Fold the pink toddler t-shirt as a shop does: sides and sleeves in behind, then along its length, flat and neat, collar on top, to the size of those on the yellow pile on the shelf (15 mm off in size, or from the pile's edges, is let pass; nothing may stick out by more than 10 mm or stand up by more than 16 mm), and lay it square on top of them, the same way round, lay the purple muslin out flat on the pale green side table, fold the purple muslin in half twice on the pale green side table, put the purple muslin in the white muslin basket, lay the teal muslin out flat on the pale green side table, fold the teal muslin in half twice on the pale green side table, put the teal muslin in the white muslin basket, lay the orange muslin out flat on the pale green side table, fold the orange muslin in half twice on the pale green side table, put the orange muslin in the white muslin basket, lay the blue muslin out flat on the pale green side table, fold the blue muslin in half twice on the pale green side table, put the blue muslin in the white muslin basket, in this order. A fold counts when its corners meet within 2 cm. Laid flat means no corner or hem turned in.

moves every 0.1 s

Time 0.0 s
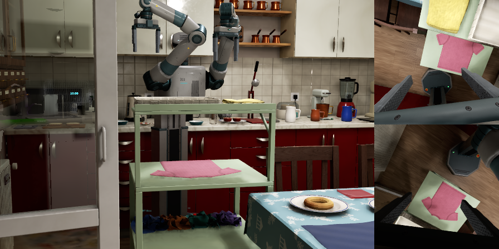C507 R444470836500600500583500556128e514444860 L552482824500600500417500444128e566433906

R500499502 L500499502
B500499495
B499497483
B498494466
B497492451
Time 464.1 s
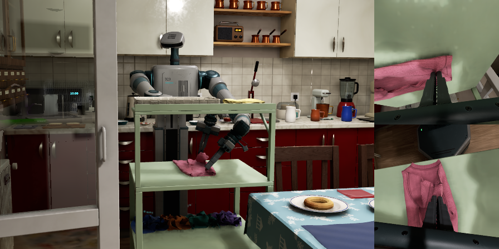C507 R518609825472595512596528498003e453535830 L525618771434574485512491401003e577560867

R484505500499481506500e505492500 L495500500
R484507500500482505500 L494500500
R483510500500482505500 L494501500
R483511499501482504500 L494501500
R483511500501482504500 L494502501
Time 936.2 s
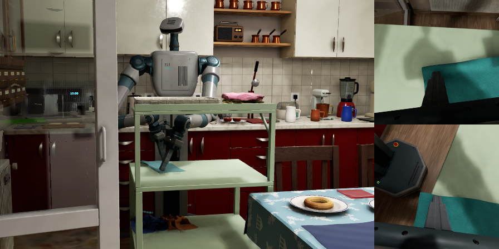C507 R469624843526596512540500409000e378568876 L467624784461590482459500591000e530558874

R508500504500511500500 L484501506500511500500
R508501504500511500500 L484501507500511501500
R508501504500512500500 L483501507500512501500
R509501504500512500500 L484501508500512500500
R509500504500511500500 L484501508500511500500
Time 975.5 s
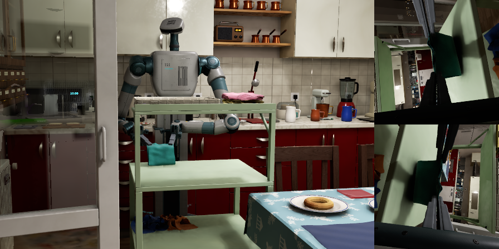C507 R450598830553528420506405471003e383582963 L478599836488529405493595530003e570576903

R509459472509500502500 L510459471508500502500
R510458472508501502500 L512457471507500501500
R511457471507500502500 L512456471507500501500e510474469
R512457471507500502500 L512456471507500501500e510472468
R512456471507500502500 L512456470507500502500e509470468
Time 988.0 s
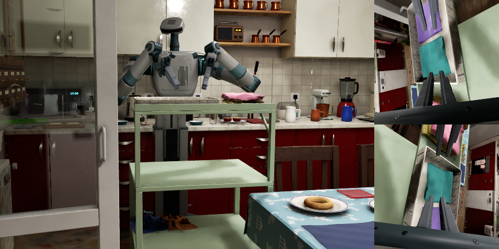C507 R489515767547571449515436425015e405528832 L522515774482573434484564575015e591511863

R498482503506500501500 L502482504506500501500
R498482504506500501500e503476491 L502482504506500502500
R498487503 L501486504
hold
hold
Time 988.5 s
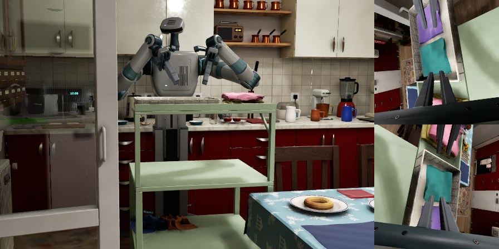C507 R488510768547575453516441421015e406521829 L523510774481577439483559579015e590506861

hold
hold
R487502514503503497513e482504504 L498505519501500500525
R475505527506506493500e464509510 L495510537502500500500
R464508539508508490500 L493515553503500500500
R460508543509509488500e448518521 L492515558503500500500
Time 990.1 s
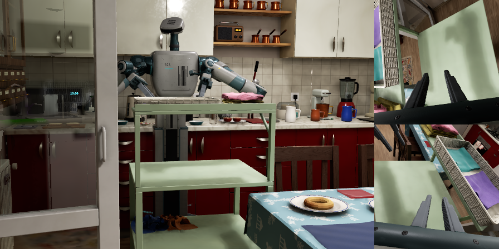C507 R457537798563565457465475410028e364550865 L516545822480580444483554583040e603529878

R482540520508507487500e484535557 L495555540500500500500
R490534517505503487500e491531551 L494554537499500500500
R495530513502500488500 L494554535498500500500
R498528512501498488500 L494554534
R498527512501497489500 L494553534498500500500
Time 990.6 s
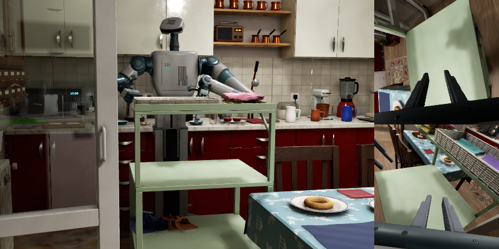C507 R452551805572556459457489410028e359562886 L514568837481580443483555582040e604545891

R498527512501497488500 L494553534498500500500
R498527511501498488500 L494553534497500499500e498539545
R498527511500498488500 L494553533e497538548
R498527511500498488500 L494553533498500499500e498535548
R498526511500497489500 L494553533497500500500e498529547
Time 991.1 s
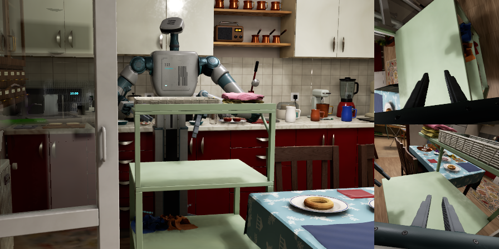C507 R451563809582543462459497409028e360570902 L511589850481578440484557580040e603560909

R500523511499497490500 L494553530497500499500
R503519511498497490500 L494552527496500499500
R505516510497497491500 L494552523496500499500
R506515510497496491500 L494552523495501499500
R506515510497496492500 L493551522495501499500
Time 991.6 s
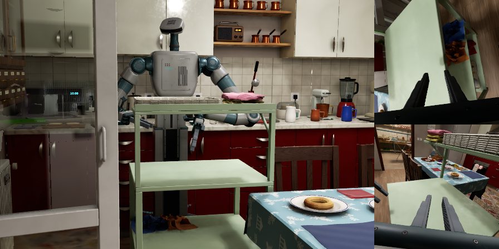C507 R452571813589531465463500407028e364576912 L509611860482575437484562577040e602569926

R507515511497496491500 L493551522495501499500
R506515510497496491500 L493551522495500500500e491513531
R506513510497497492500 L494552521495500500500
R504509507497498494500 L495557514495500500500
R503505505 L495562506495500499500
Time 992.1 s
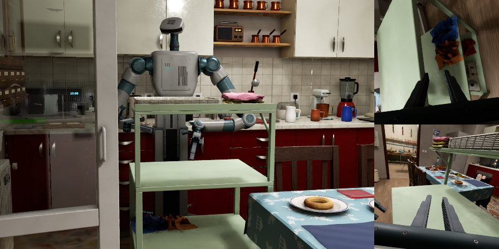C507 R455577817593519469468500405028e370580918 L506632867483571431485567573040e598575939

L496567499495500499500e479515512
L496568496495500499500
L497568496496500499500
L497565497496500499500
L498547499
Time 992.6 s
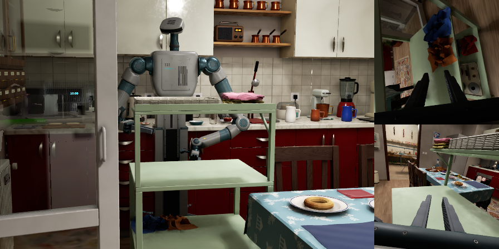C507 R455578817593517469468500405028e371581919 L505660866484566427486572568040e588582944

L499526500
hold
hold
hold
hold
hold
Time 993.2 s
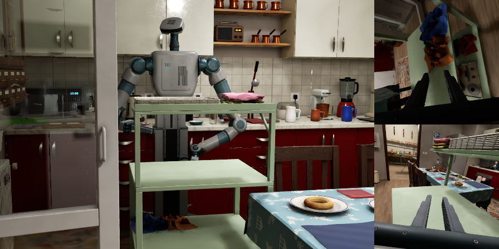C507 R455578817593517469468500405028e371581919 L504667866484565426486573567040e584584945

hold
R501499501 L501499499
hold
hold
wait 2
R500501501 L500502501e501502496
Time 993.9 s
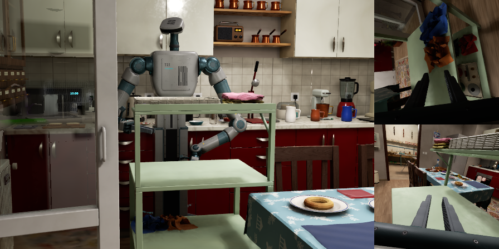C507 R455578817593517469468500405028e371581919 L504666865484565426486573567040e585583944

R500508501e501509498 L500509501e501508496
R500517500e501518498 L501518501e501517497
R501525500e502525498 L501526500e500524499
R501529501e501528498 L500529501e499528500
R501527501e500528498 L500527501e500528500
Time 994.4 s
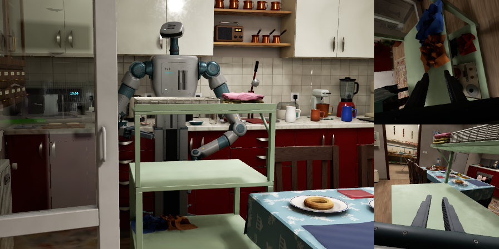C507 R455586817593517469469500405028e371587919 L504675865484565426486573567040e584590944

R500520501e500523498 L500520501e501523500
Re500514498
hold
hold
hold
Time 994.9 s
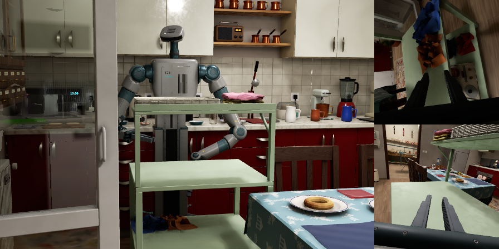C507 R455590817593517469468500405028e371593918 L505679865484565426486573567040e585596944

L497510497497500499520
L494521493495500499500
L492530490493500499500
L491532489493501499500
L491533490493501499500
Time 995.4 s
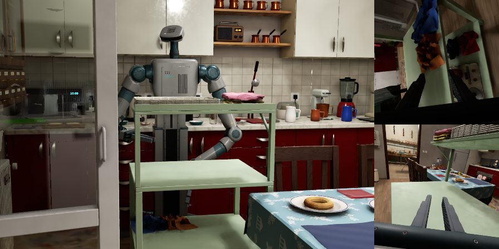C507 R455590817593517469468500405028e371593919 L502688862485560421488578562060e577599944

L492531491493500498500
L494523494495500499500
hold
hold
hold
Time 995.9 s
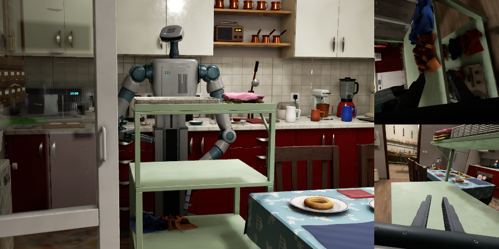C507 R455590817593517469468500405028e371593919 L500696860485556418488581557060e567602943

hold
L497507497500499499506
L494514493499498498500
L491520490499497498500e467506487
L492522490499496497500e463506486
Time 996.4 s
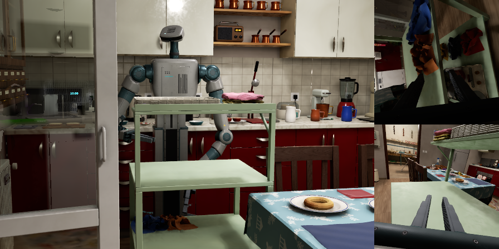C507 R455590817593517469468500405028e371593919 L498700858488555417489582556066e562603942

L491523490499496497500
L491523489499496497500
R501499502 L492519486
L495515482
L496512479
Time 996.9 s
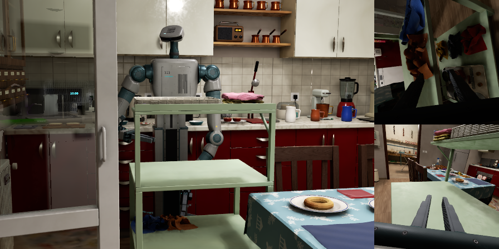C507 R455590817593517469468500405028e371593919 L495708852493554416489583555066e546605935

L497510479
L497509484
L499508491
L500507497
L500506499
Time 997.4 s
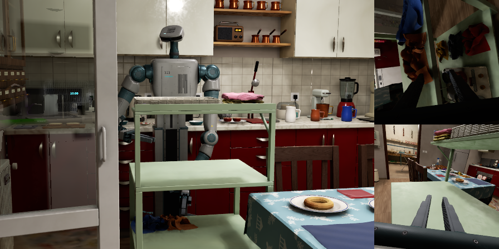C507 R455590817593517469468500405028e371593919 L494712847493554416489583555066e537604929

L501504500
hold
hold
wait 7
L501500501
L501501501
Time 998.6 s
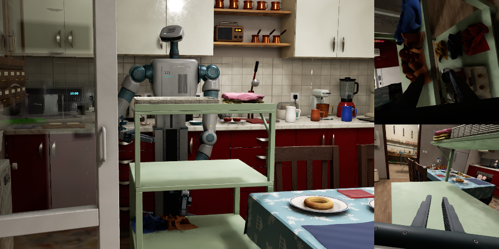C507 R455590817593517469468500405028e371593919 L494713846493555417489583555066e535604929

L500502501
L500502501
L500501501499500500500
hold
hold
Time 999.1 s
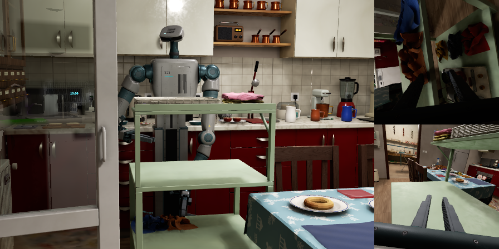C507 R455590817593517469468500405028e371593919 L494714847493554416489583554066e532603928

hold
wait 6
L501500500
L501501501
L500501503
L499501507
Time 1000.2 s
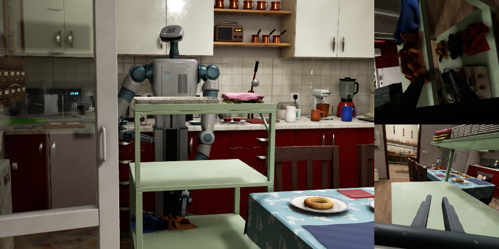C507 R455590817593517469468500405028e371593919 L494714847493554416489583554067e531603928

L499501510
L499501511
L499501512
L498501512
L498501512
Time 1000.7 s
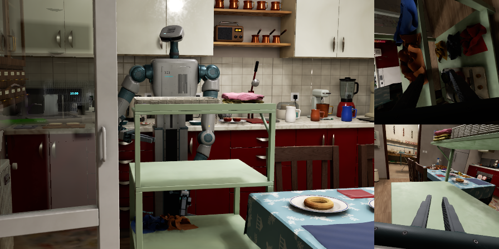C507 R455590817593517469468500405028e371593919 L493714850493553416489584554067e532604930

L498501511
L499501509
L500501506501500501500
hold
hold
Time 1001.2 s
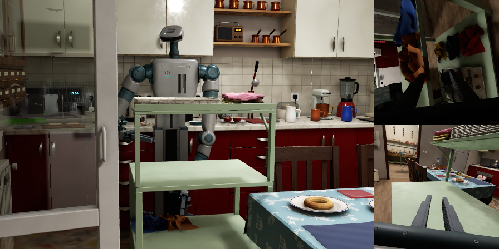C507 R455590817593517469468500405028e371593919 L493714853493553416489583554067e533604932

hold
hold
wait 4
L501497502
L501493502
L502489501499501500500
